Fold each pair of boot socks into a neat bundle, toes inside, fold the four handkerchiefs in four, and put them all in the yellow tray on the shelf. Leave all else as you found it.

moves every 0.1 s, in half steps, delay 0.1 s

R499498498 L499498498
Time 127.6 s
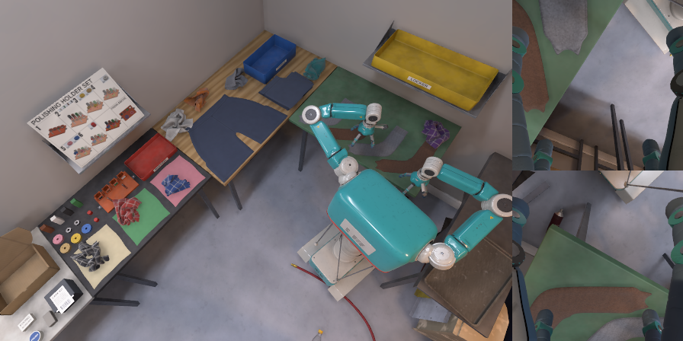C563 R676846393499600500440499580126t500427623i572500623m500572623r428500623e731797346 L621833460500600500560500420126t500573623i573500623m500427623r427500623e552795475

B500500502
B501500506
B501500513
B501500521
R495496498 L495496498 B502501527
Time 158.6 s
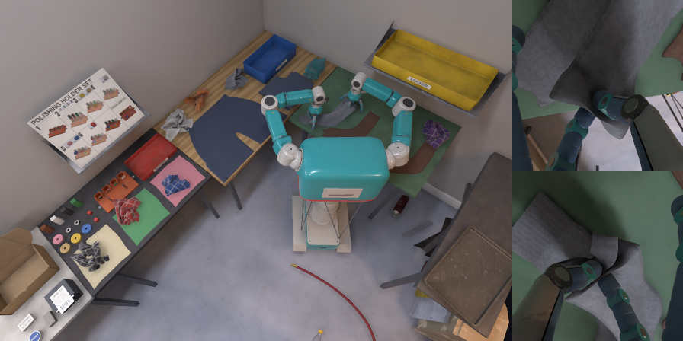C563 R629869549500600500435500424001t500495623i576500622m500509623r420500620e683825501 L567869527499600499599500484000t500504624i575500622m500490624r415500618e498814509

R487506522 L489506523502500499500
R488512521 L490512521
R490516521 L490516521
R492520520 L491522518
R495524516 L495526516
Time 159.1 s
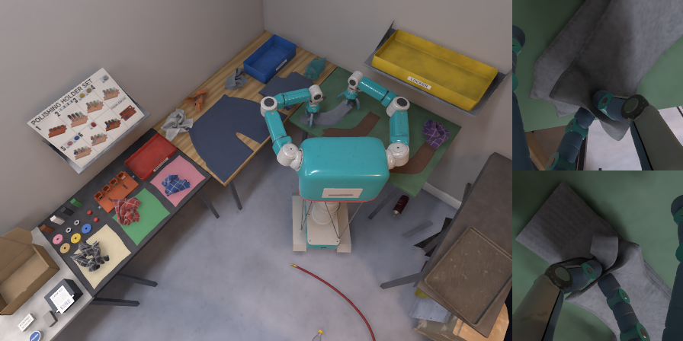C563 R626872555500600500435500424001t500495623i576500622m500509623r420500620e676826503 L564872533500600500599500484000t500504624i575500622m500490624r415500618e497816509

R496526513 L496526513
R496526511 L495524512
R496522509 L496520506
R496518506 L497516504
R498510501 L498512501
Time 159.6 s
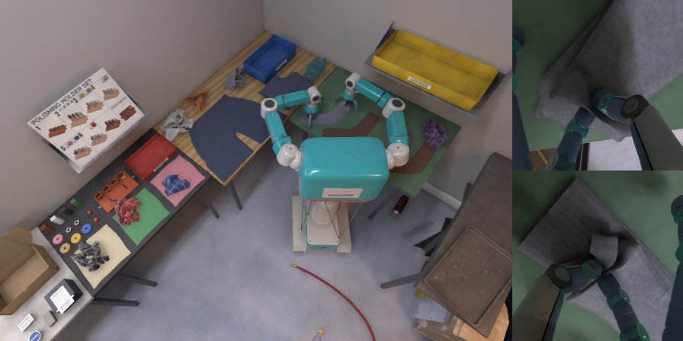C563 R625880559500600500435500424001t500495623i576500622m500509623r420500620e671829503 L563880537500600500599500484001t500504624i575500622m500490624r415500618e497820509

R499506498 L498506501
hold
hold
L501498497
hold
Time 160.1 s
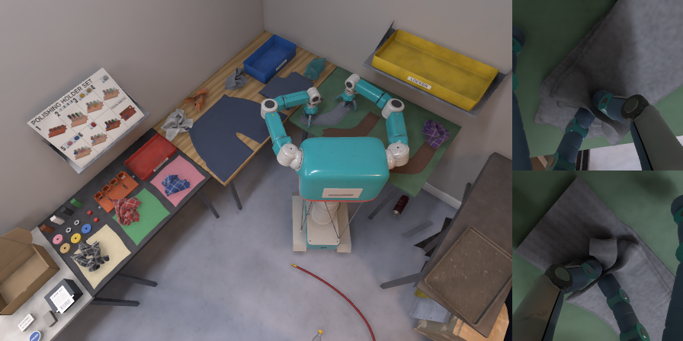C563 R624882560500600500435500424001t500495623i576500622m500509623r420500620e671830504 L563882537500600500599500484001t500504624i575500622m500490624r415500618e497821509

hold
hold
R502496499
hold
hold
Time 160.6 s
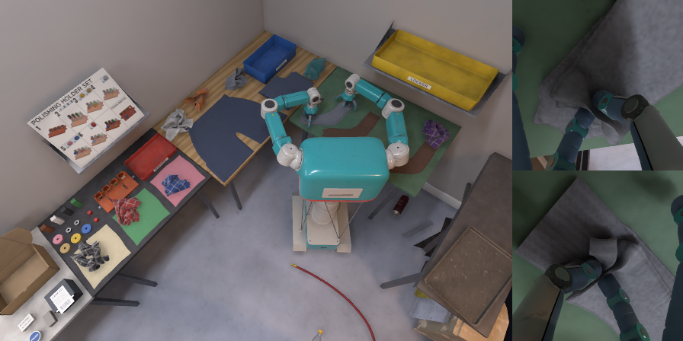C563 R625882560500600500435500424001t500495623i576500622m500509623r420500620e671830504 L563882537500600500599500484001t500504624i575500622m500490624r415500618e497821509

hold
hold
R501498497 L499498498
R503500496
L499500498
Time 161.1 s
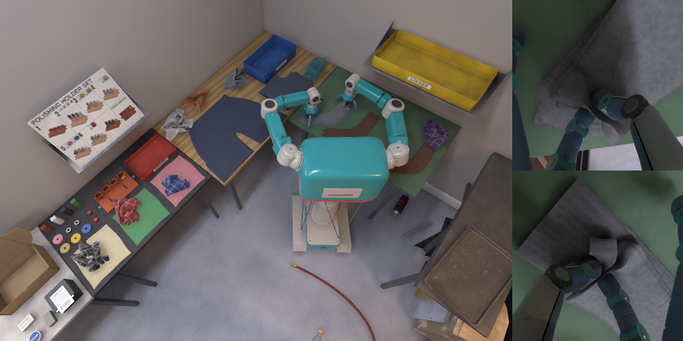C563 R625882560500600500435500424001t500495623i576500622m500509623r420500620e671830503 L563882537500600500599500484001t500504624i575500622m500490624r415500618e497821509

R501500497
L499500498
R501500497 L500500500
L502500499
R500500500 L501500497
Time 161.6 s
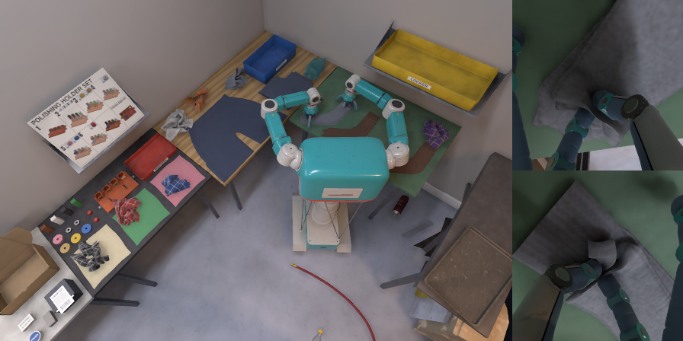C563 R625883559500600500435500424001t500495623i576500622m500509623r420500620e671831503 L563882537500600500599500484001t500504624i575500622m500490624r415500618e497821509

R500498500
hold
hold
Rt500522483i501500500m500468474r499500499 Lt500477482i502500500m500533473r499500499
R502498499t500506493i508500496m500485488r493500496 L497498499t500494492i509500496m500516487r496500497
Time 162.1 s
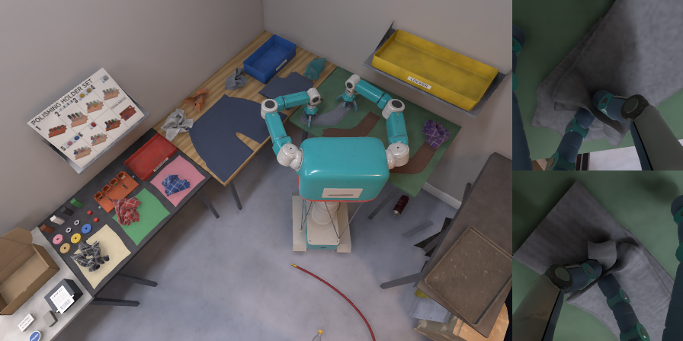C563 R625883559500600500435500424001t500495623i576500622m500509623r420500620e671831503 L563883537500600500599500484001t500504624i575500621m500490624r415500618e497822509

R503498501t500485499i513500493m500510498r487500491 L496498500t500518500i516500491m500491498r490500492
R504496503t500476500i515500491m500522500r487500491 L496498500t500521500i513500492m500479500r489500491
R504496503t500475501i513500491m500526502 L495496498t500524501i511500492m500474502
R503496501t500486501i508500493m500516502r494500495 L495496498i508500494m500483502r495500495
R503498501t500496500i505500496 L496496500t500507500m500493500r495500496
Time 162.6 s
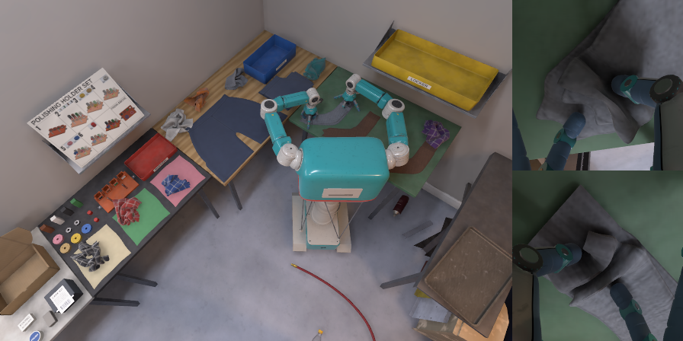C563 R626883560500600500435500424038t500473623i592500613m500525623r408500612e671831503 L562883537500600500599500484035t500525623i591500613m500476623r409500613e496822509

R504498503m500501500r497500497 L496498500t500501500m500499500
R502498504i503500497 L495498498i501500499r495500496
R501498502 L495498498
R503498501r497500497 L496500500
R504498503i503500497 L496500500
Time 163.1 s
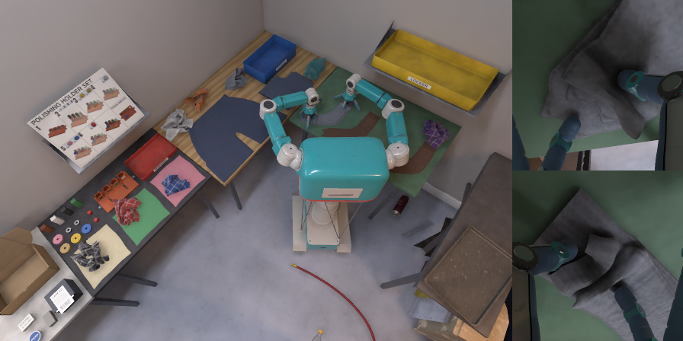C563 R627883561500600500435500424048t500469623i594500610m500531623r406500611e671831503 L561883537500600500599500484048t500531623i596500609m500469623r405500610e495822508

R504500503 L495500498
R503500501r497500497 L495500498
R503500501 L496502500
R504500503 L496502500
R504500503m500499500
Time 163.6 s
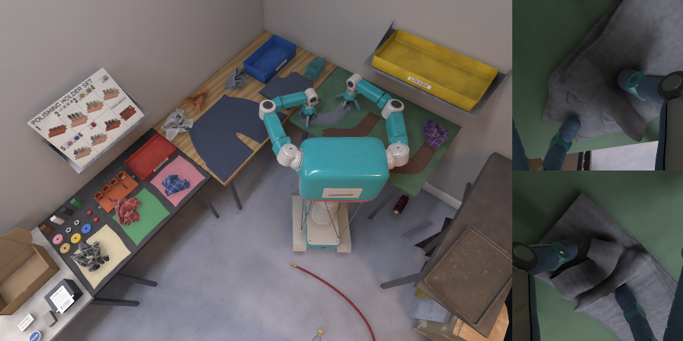C563 R627884562500600500435500424049t500469623i594500610m500531623r406500610e671831503 L560883538500600500599500484048t500531623i596500608m500469623r405500609e494822508

L497500499
L497500499
hold
R499498498500500500500
Rm500498500 Lt500499501
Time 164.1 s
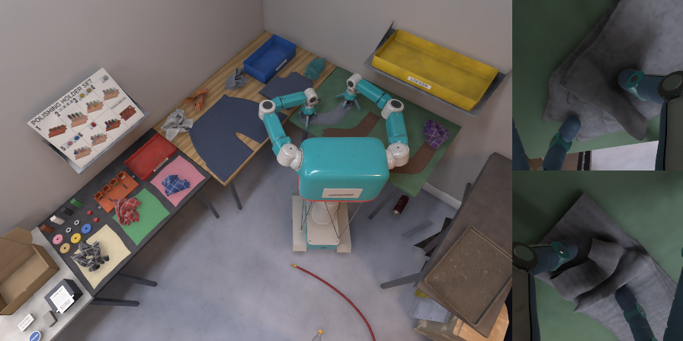C563 R628884562500600500435500424049t500469623i594500610m500532623r406500610e670831503 L559883538501600500599499484048t500531623i596500608m500469623r405500609e494822508

hold
hold
R500486500
R502476499
R502472499
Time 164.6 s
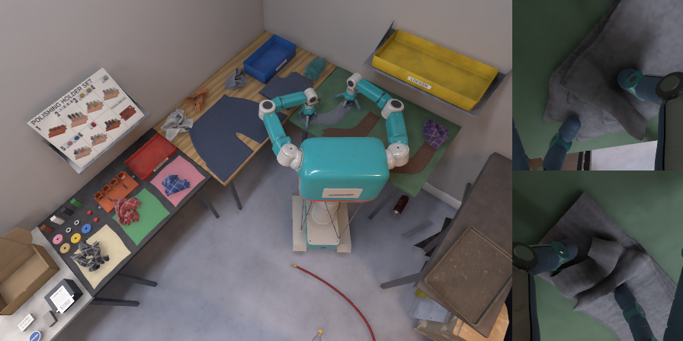C563 R628883562500600500435500424048t500469623i594500610m500530623r406500610e670831503 L559883538501600500599499484048t500531624i596500608m500469623r405500609e494822508

R499474498m500501500
R497482499
R499492498 Lt500500499
hold
hold
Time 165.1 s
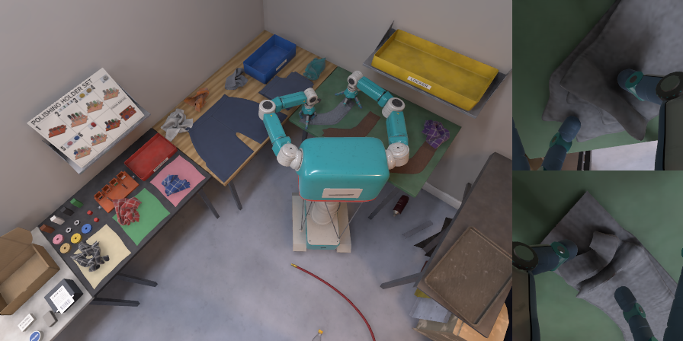C563 R628879562500600500435500424048t500469623i595500610m500531623r406500610e671828504 L559883538501600500599499484048t500531623i596500608m500469623r405500609e494822508

hold
hold
hold
R497498499
hold
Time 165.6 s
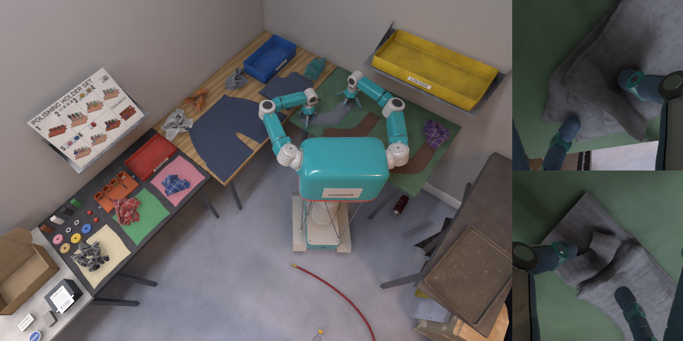C563 R628879562500600500435500424048t500469623i595500610m500531623r406500610e671828504 L559883538501600500599499484048t500531623i596500608m500469623r405500609e494822508

Lt500499501
hold
hold
R497498499t500505500i502500498m500495500r498500498
R494498496
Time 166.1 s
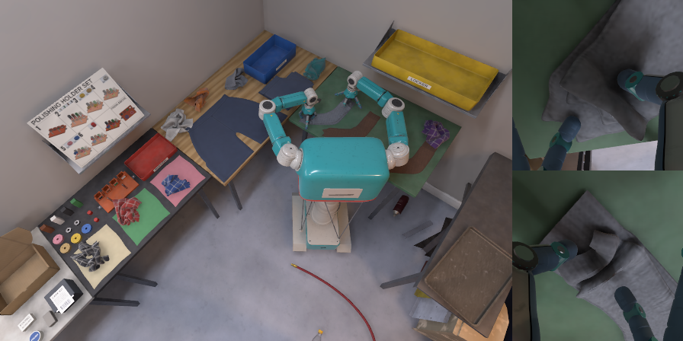C563 R628879562500600500435500424048t500469623i595500610m500531623r406500610e670828504 L559883538501600500599499484048t500531623i596500608m500469623r405500609e494822508

R491496496t500505500m500495500
R491496496t500505500i502500498m500495500
R494498496t500502499m500497499r498500498
R496502497t500510496i501500499m500485494r499500499
R498506496t500503499i502500498m500495499r498500498
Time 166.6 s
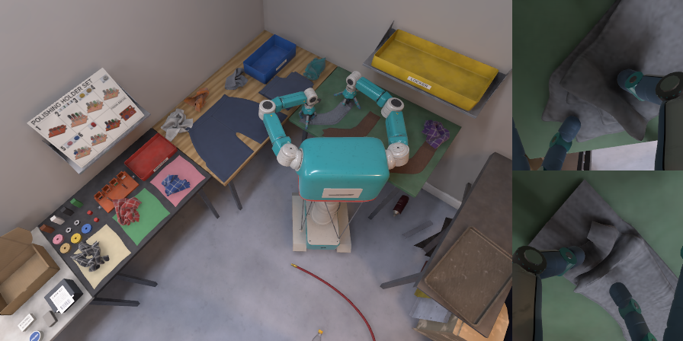C563 R626879562500600500435500424033t500477622i594500611m500523622r406500611e669829504 L559883538501600500599499484048t500530623i596500608m500469623r405500609e494822508

R501510497t500509497i501500499m500487495r499500499
R502512499t500495502i503500497m500505503r497500497
R500514500t500495502
R499510498 Lt500500499
R499506498m500504501
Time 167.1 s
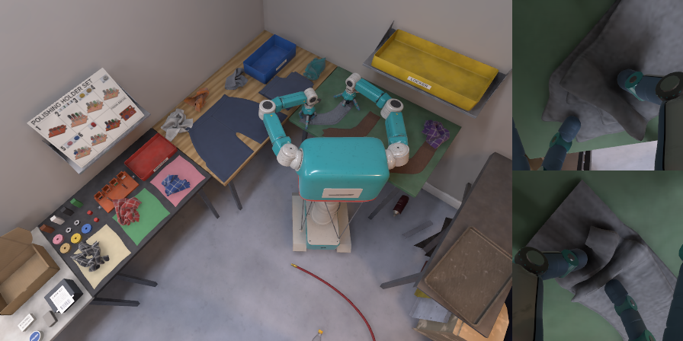C563 R626883562500600500434500424028t500478622i593500611m500519622r407500612e669830504 L559883538501600500599499484048t500530623i596500608m500469623r405500609e494822508

R499502498
hold
hold
hold
R500498500 Lt500500501
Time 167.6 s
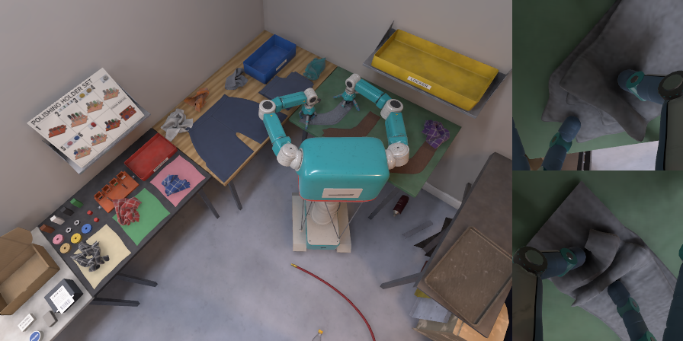C563 R626883562500600500434500424031t500477623i593500611m500522623r407500612e669831504 L559883538501600500599500484048t500531622i596500608m500469623r405500609e494822508

R500500500
R499502498
hold
R499500498
hold
R501502497t500504499i502500498m500495499r498500498
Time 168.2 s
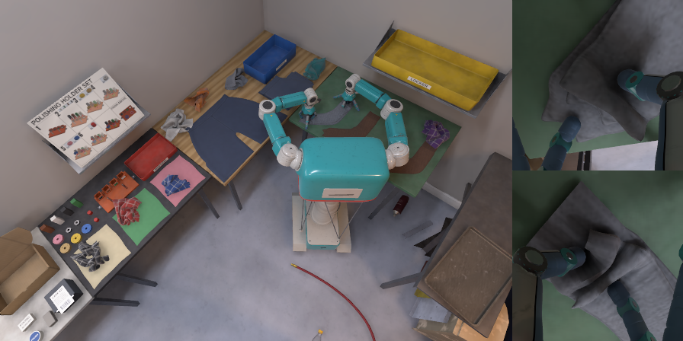C563 R626884562500600500435500424031t500477623i593500611m500521622r407500612e669831504 L559883538501600500599499484048t500531623i596500608m500469623r405500609e494822508

Rt500507497i499500500m500490496r501500500
Rt500508497i497500503m500489496r503500502
Rt500504499i496500503m500494498r504500503
R500498500t500500501m500500501
Rm500503502r499500499
